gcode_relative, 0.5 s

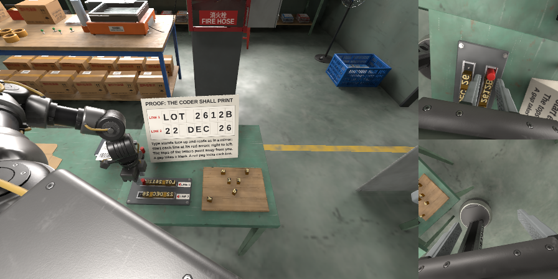R 440 -317 396, 0 0 -100, 0 -100 0, 110. L 309 454 67, 0 0 -100, 90 44 0, 30. Base. Head 28 50. Camera 118 36 743, 57 30 -77, 47 -88 0

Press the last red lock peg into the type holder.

T2 G91 G1 X-11.9 Y-31.9 Z32.0 A0.0 B0.0 C0.0 S33.7
